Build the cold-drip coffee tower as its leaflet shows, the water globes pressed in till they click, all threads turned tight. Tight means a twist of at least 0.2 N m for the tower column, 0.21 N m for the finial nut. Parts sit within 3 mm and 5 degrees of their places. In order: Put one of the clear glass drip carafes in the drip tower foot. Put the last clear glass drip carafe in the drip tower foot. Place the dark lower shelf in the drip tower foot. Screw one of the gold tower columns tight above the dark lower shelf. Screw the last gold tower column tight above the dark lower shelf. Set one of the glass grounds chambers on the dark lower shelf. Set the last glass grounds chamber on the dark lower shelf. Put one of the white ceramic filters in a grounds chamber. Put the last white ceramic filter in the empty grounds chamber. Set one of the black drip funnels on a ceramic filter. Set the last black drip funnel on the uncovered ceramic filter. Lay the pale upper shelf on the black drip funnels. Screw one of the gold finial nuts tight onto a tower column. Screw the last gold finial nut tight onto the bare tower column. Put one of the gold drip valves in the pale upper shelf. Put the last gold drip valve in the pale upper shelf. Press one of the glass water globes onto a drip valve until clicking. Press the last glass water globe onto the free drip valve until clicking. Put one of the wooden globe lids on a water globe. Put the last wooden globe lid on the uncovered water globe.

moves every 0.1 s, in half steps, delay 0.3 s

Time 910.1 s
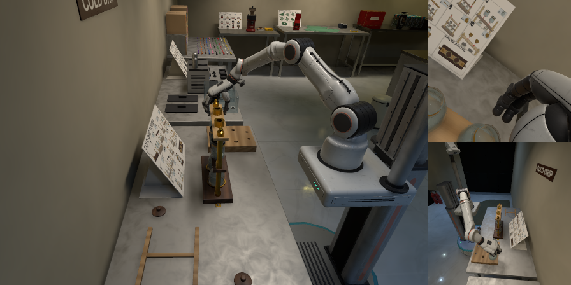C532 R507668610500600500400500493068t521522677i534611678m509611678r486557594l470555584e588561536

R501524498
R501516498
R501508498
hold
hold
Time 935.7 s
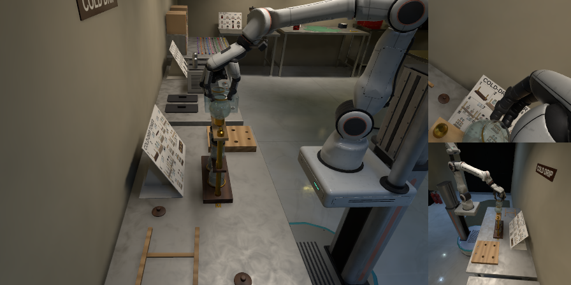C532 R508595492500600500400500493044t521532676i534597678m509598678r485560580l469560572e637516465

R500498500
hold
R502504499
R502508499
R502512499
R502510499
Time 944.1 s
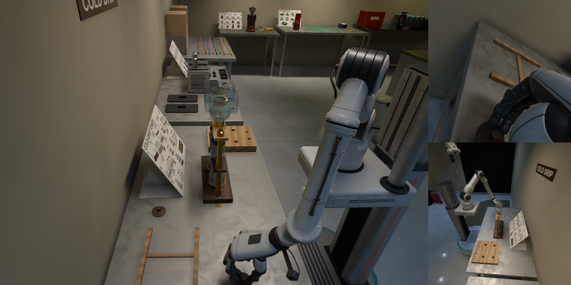C532 R530700378500600500404500528019t522546677i533587678m509586678r486557594l470556585e590545413

Rt500499500i500496500m500495500
Ri500496501m500499500
Ri500496500
Ri500495500
Rt500503499i500498499m500499499
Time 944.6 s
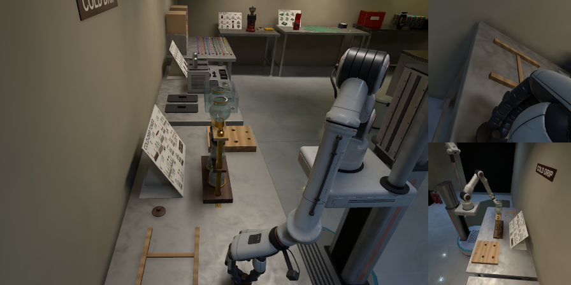C532 R530700378500600501404500528011t522548677i534581678m509579678r486557594l470556585e590545413

Rt500509498i499497499m500496499r500501498l500500499
Rt501514496i499495497m500494497r500500496l501500496
Rt501512497i499495498m500495498r500500496
R501492504i499495498m500495498r500500496l501501496
R501476504t501511497r500500496l501501496
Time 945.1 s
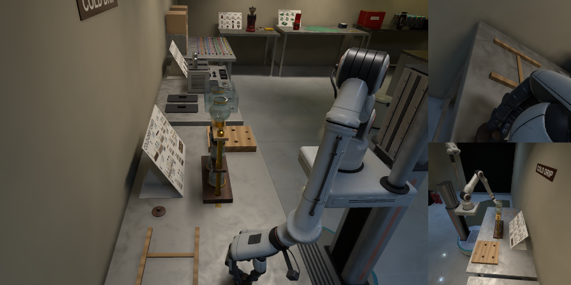C532 R530700378500600500404500528009t521549677i534578678m509579678r486557593l470556584e590545413

R499456511m499494498r500500496
R496440522t501511497i499494498m499494497r500501496l500501497
R493428535r500501496l500501497
R492420548t501512496m500494497r500501496l500501497
R491414558t501514496i498494498m500493497r499501496l500501497
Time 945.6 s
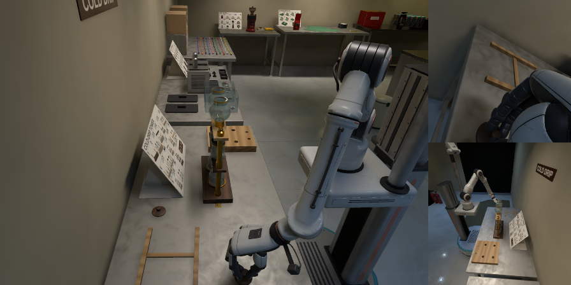C532 R529694379500600500404500527007t522550676i534578678m509578678r486557586l470557578e591541416

R491414565t501515496l500501497
R490418567t501514496r499502498l500501498
R488420568502502499500i498493498
R488420570
R488420570r500502499
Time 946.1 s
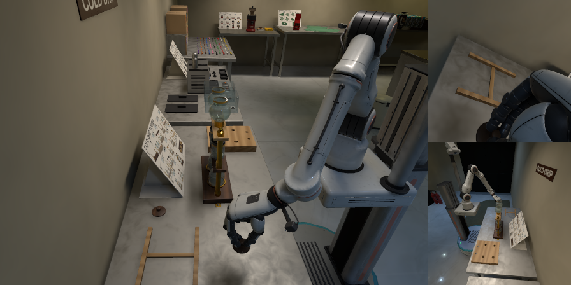C532 R527672393500600500404500527006t522551676i534578678m509578678r486558581l469559573e599526434

R487420572
R487420572
R487422572
R487422574
R487422574
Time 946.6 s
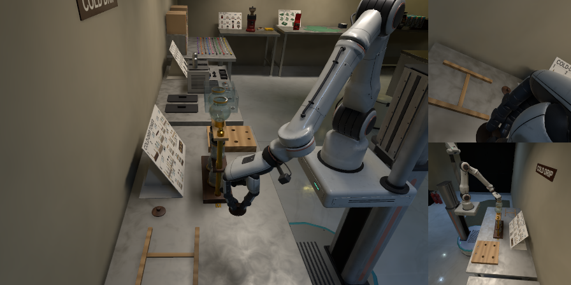C532 R524651411500600500404500528006t522551676i534578678m509578678r486561580l469559572e612517455

R487420574
R487422574
R485422575
R485424575
R486424577
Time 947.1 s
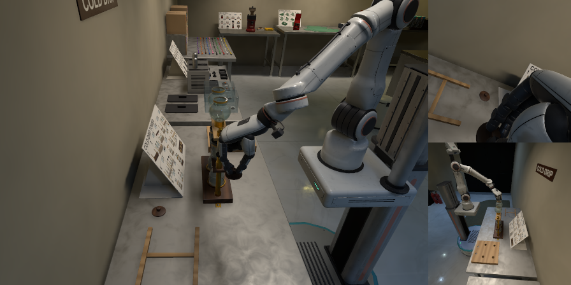C532 R520630431500600500404500528006t522551676i534578678m509578678r486561580l469559572e630515470

R488424576
R488426576
R486426577
R485426579
R485428581
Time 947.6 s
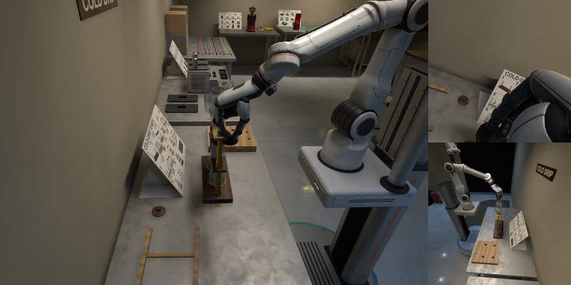C532 R516610450500600499404500528006t522551676i534578678m509578678r486561580l469559572e644517473

R485430581
R486436578
R486442578
R487454572
R489468565
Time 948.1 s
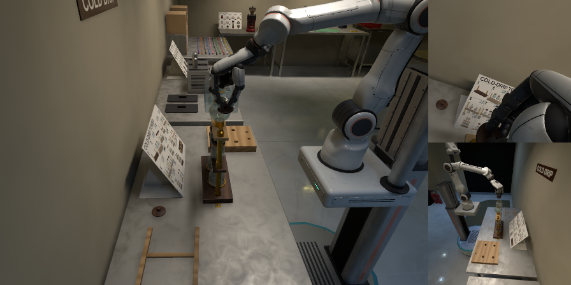C532 R512591471500600499404500528006t522551676i534578678m509578678r486561580l469559572e648517469

R490486555
R493504543
R496522530
R498534517
R500532508
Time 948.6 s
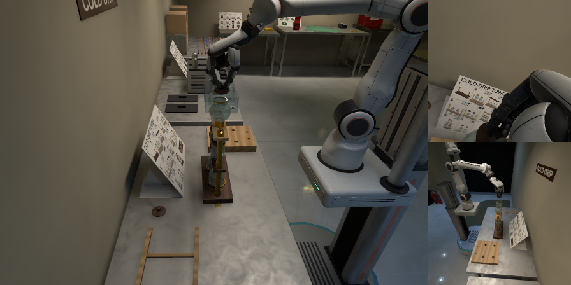C532 R509582489500600499404500528006t522551676i534578678m509578678r486561580l469559572e644516465

hold
hold
hold
hold
R500500500
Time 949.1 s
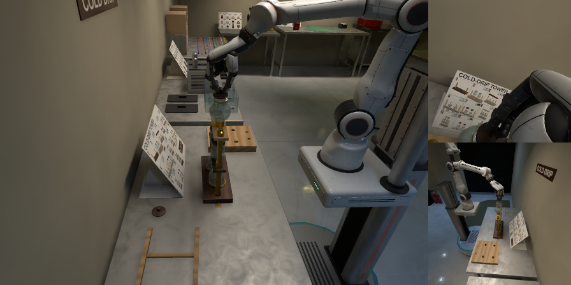C532 R508588492500600500404500528006t522551676i534578678m509578678r486561580l469559572e642516465

hold
R500502500t500513496m500492496
hold
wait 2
R502502499
R502506499
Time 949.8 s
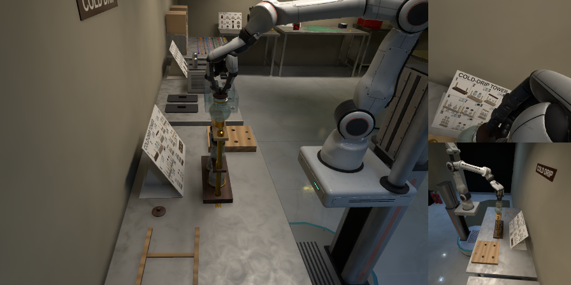C532 R508589492500600500404500528006t522550676i534578678m509578678r486561580l469559572e642516465

R500508500
R500510500
R500512500
R500512500
hold
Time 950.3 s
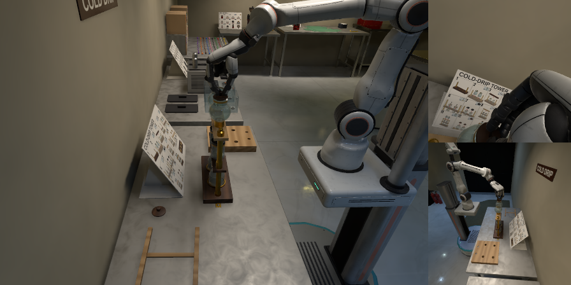C532 R508590492500600500404500528006t522550676i534578678m509578678r486561580l469559572e642516465

R502502499
hold
hold
Rt500511497i499496498m499494497
Rt500504499i500498499m500498499
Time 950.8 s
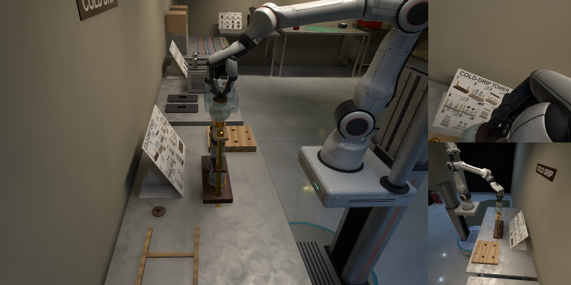C532 R508592492500600500404500528006t522550677i534577678m509578678r486561580l469559572e641516465

Rt500499500i500501500m500501500
Rt500499500i500501500
Rt500498500i500502500m500502500
Rt500498500i500503500m500502500
Rt500495500i500508500m500508500r500499502l500499502
Rt500494500i500511500m500510500r500496505
Rt500497500i500510500m500509500r500497509l501497507
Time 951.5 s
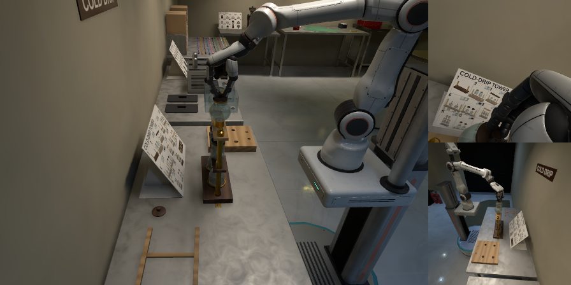C532 R508592492500600500404500528011t522548677i534579678m509580678r486561580l469559572e641516465

Rt499500500i500504500m500503500r500500506l501499505
R501496502t500499500i500502500m500502500r500500504l502497505
R501484502t500497500i500502500m500503500r500500503l501498504
R500472500l501498504
R494466493r500500503
